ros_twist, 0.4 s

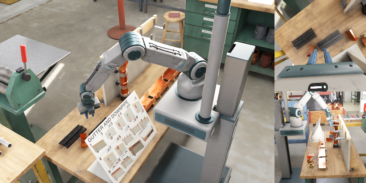R 506 333 177, 23 -13 -96, -49 -87 0, 24. Base. Camera -311 1072 1211, 43 -64 -64, -85 -53 -4

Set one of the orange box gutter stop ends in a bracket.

twist: {linear: {x: 0.000, y: 0.115, z: -0.154}, angular: {x: 0.01, y: 0.01, z: -0.56}}
gripper: {position: 0.023}
cmd_vel: {linear: {x: 0.000, y: 0.000}, angular: {z: 0.000}}
